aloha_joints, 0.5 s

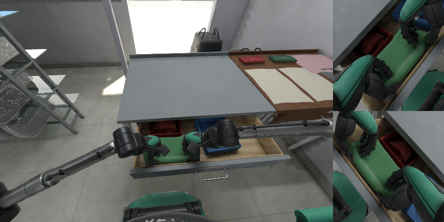R joints 96 65 -123 136 47 -48 66, 312 -126 767, -33 6 -94, 88 39 -28, 25, tips 15 27 124, 21 66 125, 4 67 125, -13 67 122, -28 69 109. L joints 34 40 -62 130 32 -80 53, 313 17 764, -33 -8 -94, -88 39 27, 25, tips 15 -27 124, 21 -67 125, 4 -67 126, -12 -66 122, -28 -68 109. Torso joints 223. Base. Head -5 42. Camera 147 -7 1268, 63 -6 -77, -9 -100 1
[0.588, 0.699, -1.074, 2.263, 0.563, -1.399, 0.926, 0.26, 0.015, -0.027, 0.124, 0.021, -0.067, 0.125, 0.004, -0.067, 0.126, -0.012, -0.066, 0.122, -0.028, -0.068, 0.109, 1.675, 1.140, -2.145, 2.376, 0.826, -0.841, 1.152, 0.26, 0.015, 0.027, 0.124, 0.021, 0.066, 0.125, 0.004, 0.067, 0.125, -0.013, 0.067, 0.122, -0.028, 0.069, 0.109, 0.223, 0.000, 0.000, 0.000, -0.087, 0.734]

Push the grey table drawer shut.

[0.631, 0.685, -1.030, 2.312, 0.631, -1.490, 0.940, 0.26, 0.015, -0.027, 0.124, 0.021, -0.067, 0.125, 0.004, -0.067, 0.126, -0.012, -0.067, 0.122, -0.028, -0.068, 0.109, 1.742, 1.176, -2.103, 2.424, 0.946, -0.899, 1.098, 0.25, 0.015, 0.026, 0.124, 0.021, 0.066, 0.125, 0.004, 0.067, 0.125, -0.013, 0.067, 0.121, -0.028, 0.069, 0.109, 0.223, 0.000, 0.000, 0.000, -0.088, 0.736]
